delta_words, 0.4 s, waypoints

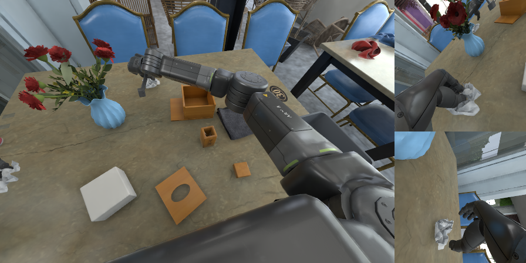R -230 407 545, 1 80 60, -94 -19 28, 68, tips 15 5 124, 21 89 125, 4 88 125, -12 89 121, -27 89 109. L -473 350 83, -1 100 0, 1 0 -100, 0, tips 16 -40 125, 22 -53 126, 3 -47 126, -13 -47 122, -28 -49 109. Base. Camera 498, 4 86 51, 100 -4 0

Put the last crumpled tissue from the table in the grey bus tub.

R left 8 down 9 away 5 tipaway 1 ccw 2 tipleft 1 open 1t500499500l500502499 L right 0 tipaway 0t505462479i497523489m502510494r500499500l500499500 B500501500
